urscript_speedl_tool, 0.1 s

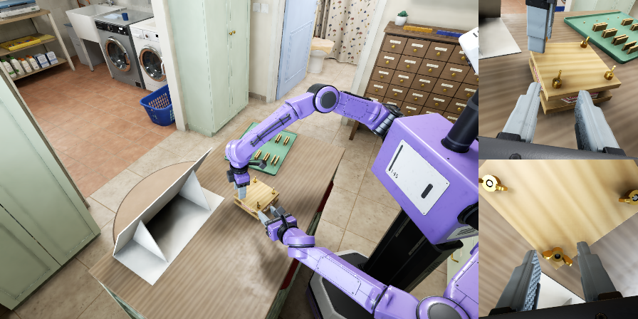R -2 791 685, 1 100 0, 33 -1 -94, 42. L 96 777 568, -39 38 84, 91 1 42, 40. Base. Camera 868, 0 67 74, 100 1 0

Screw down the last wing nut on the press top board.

speedl(in_tool([-0.004, -0.002, -0.001, -0.05, -0.03, -2.10]), a=5) # right
rq_move(140) # right
speedl(in_tool([-0.001, 0.000, 0.016, 0.00, 0.00, 0.00]), a=5) # left
rq_move(147) # left
set_base([0.000, 0.000, 0.00])
